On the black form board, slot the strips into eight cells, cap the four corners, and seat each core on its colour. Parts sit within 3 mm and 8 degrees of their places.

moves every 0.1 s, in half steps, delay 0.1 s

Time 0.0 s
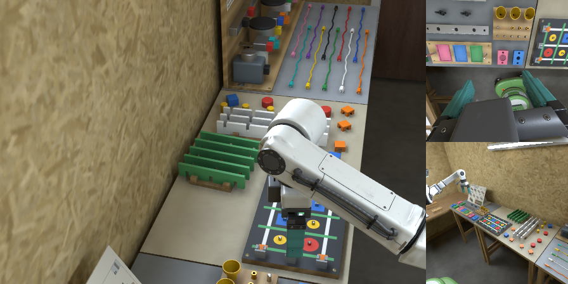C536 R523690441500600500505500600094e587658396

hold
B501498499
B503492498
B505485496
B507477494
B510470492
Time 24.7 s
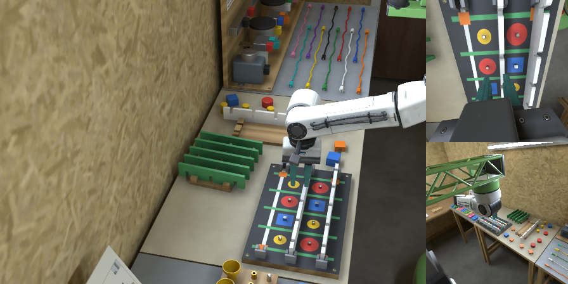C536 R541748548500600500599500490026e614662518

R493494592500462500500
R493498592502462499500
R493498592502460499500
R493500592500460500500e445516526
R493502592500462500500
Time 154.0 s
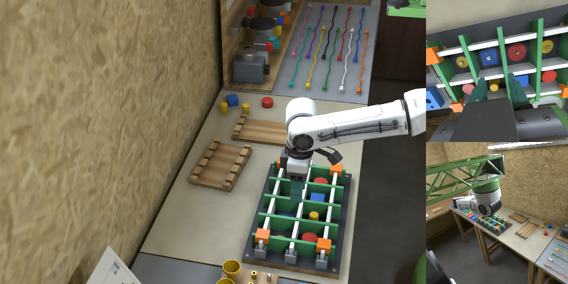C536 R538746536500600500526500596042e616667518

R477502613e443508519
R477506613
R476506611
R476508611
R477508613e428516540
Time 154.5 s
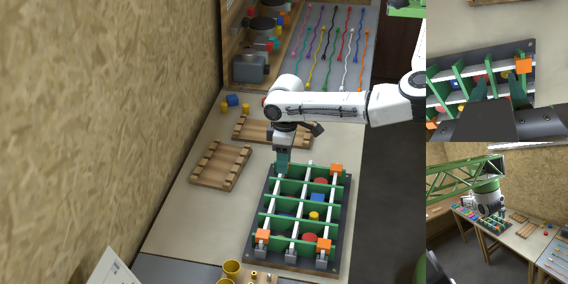C536 R532747566500600500526500596042e601670524

R477508613e426516547
R479508612e426516553
R478510611e428518559
R476510611e431518562
R476510611e431518570
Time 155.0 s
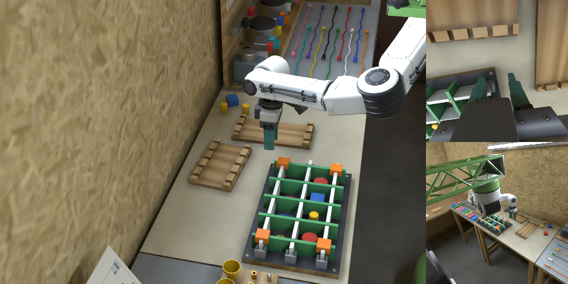C536 R525750596500600500526500596042e581675537

R479510612e434518575
R476510611e438514579
R477510613e441512584
R479510612e447512588
R478510611e452512593
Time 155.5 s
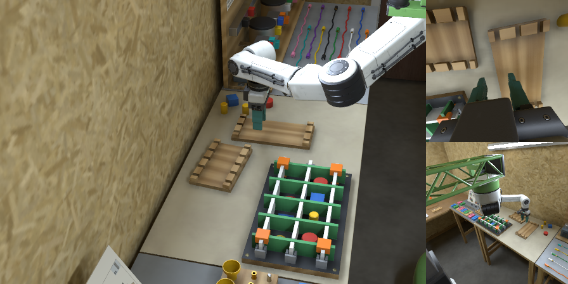C536 R519753626500600500526500596042e563679558

R478510609e457508594
R478510604e463506594
R480510595e472504589
R483508586e478502583
R485506571
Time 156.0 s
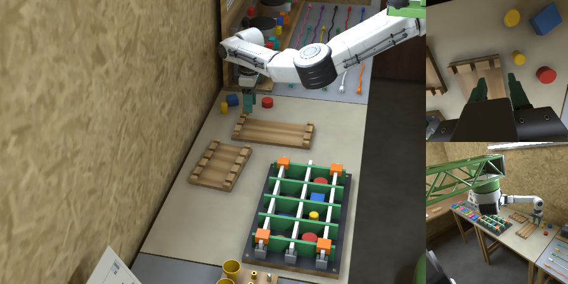C536 R513756654500600500526500596042e552681583

R488504553
R494502529
hold
hold
hold
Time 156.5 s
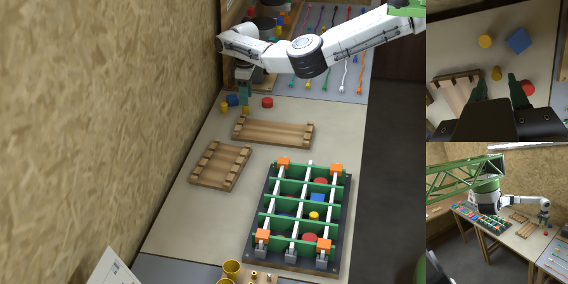C536 R511757666500600500526500596042e550681595

hold
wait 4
R501514498
R501528498
R500536500
R501532502500500500460
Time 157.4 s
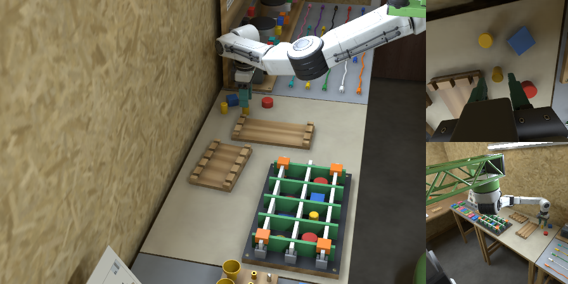C536 R511760665500600500526500596042e551683595

R502524499500500500460
R500512500500500500460
R500504500500500500460
hold
hold
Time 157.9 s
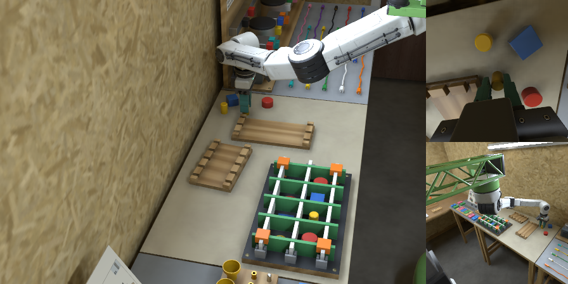C536 R511766666500600500526500596024e552686597

hold
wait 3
R501480496
R504460486e493478475
R509448468e495472454
R515446452e502474437
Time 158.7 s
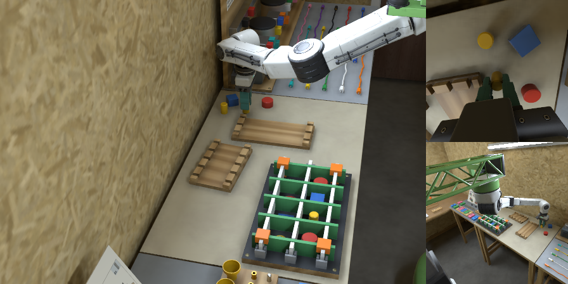C536 R511762664500600500526500596023e551684594

R520446432e512478419
R525452416e521480408
R530460402e529480400
R532466397e537482400
R531472393e546486401
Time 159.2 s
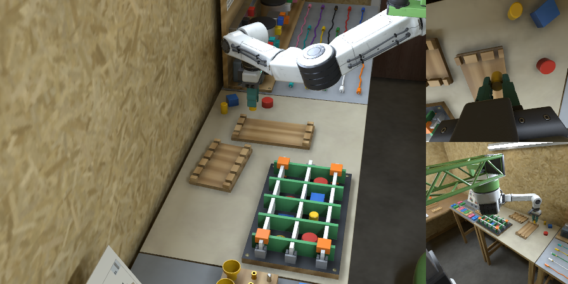C536 R517749645500600500526500596023e555678573

R533478390e554488405
R533482390e560486407
R533484390e566486412
R533488390e570484417
R533492390e575484422
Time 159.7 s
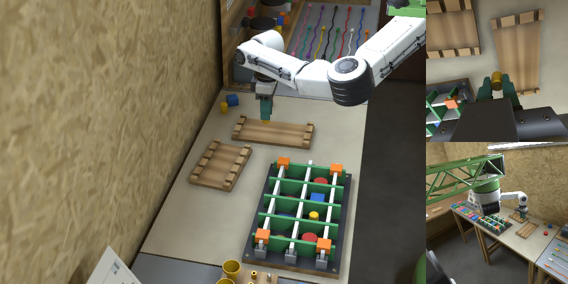C536 R526743616500600500526500596023e570674547

R533494390e579484429
R533498390e582486437
R533502390e584490444
R531506393e584490451
R528512404e576494461
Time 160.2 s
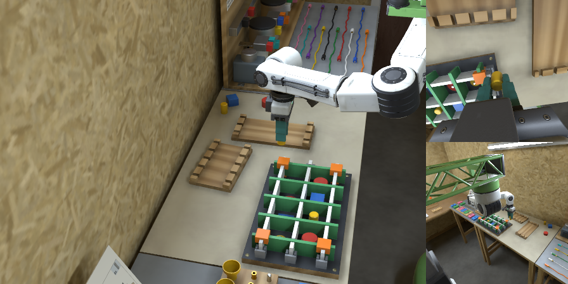C536 R534742587500600500526500596023e592670528

R526518417e564496471
R519524438
R513528459
R505518480
R502506493
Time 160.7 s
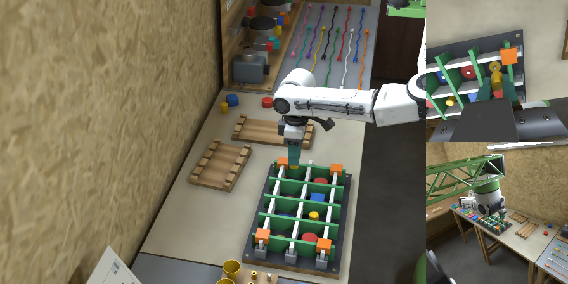C536 R540747567500600500526500596023e607670522

hold
hold
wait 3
R499498502
hold
hold
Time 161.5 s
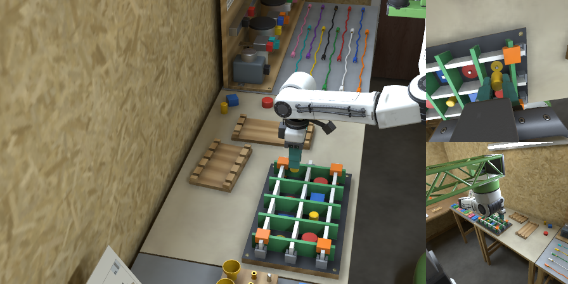C536 R540748566500600500526500596023e607671522

hold
R500508500
R500518500
R500528500
R500534500
R500536500
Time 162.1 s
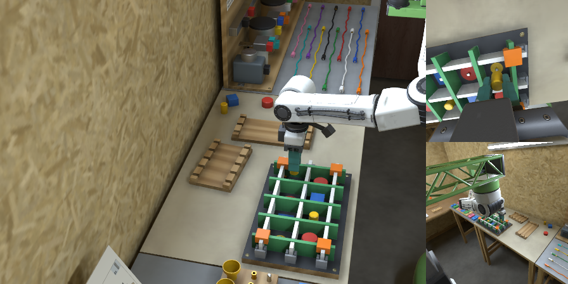C536 R540751566500600500526500596023e607673522

R500534500
R502526499
R502518499
R500514500
R500512500
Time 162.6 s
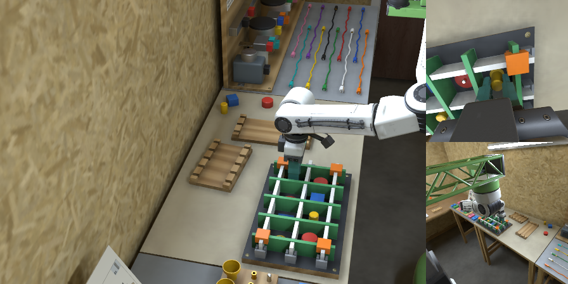C536 R540759566500600500526500596023e607677524

R500506500
R500502500
hold
hold
R500500500500500500512
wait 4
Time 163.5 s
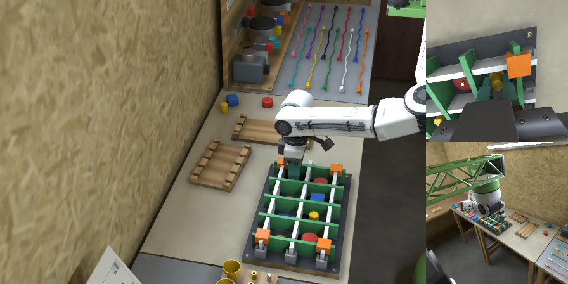C536 R540761566500600500526500596025e607678524

hold
R501498502
hold
hold
hold
R500482500
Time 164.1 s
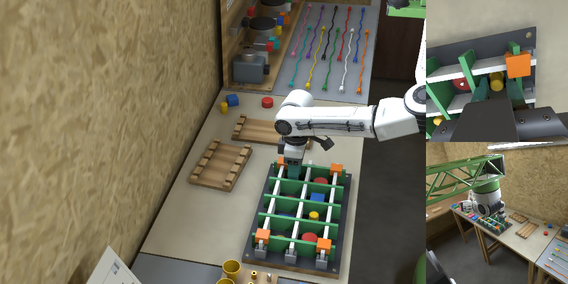C536 R540761566500600500526500596035e607678524

R500464500e500476492
R500454500e499470490
R501454502e500474492
R499460517e493480496
R496466537500500500524e478488504
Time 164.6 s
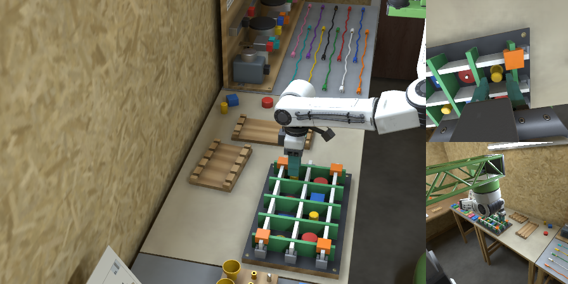C536 R540753567500600500526500597035e607673522

R495478560e464498513
R493486577e454504520
R493492590e442510529
R492498600e434516538
R490504609e428520546
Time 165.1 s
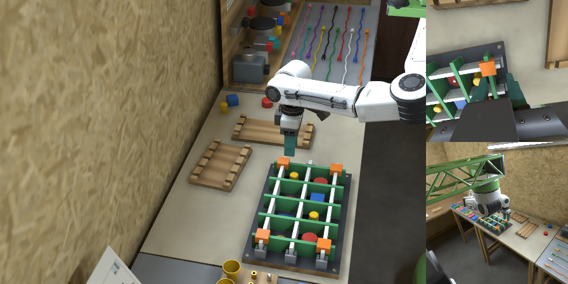C536 R539747583500600500526500597041e597673526

R489506614e424522555
R490510615e425524564
R489512614e428524569
R489512614e432524574
R489514614e434524582
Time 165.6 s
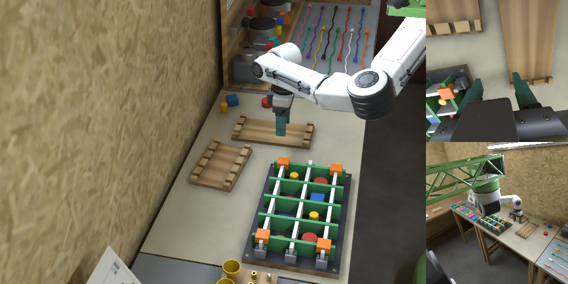C536 R536749613500600500526500597059e577679542

R491516613e440522586
R491516613e445520589
R489516614e450518594
R489518612e458518598
R490518609e464514598
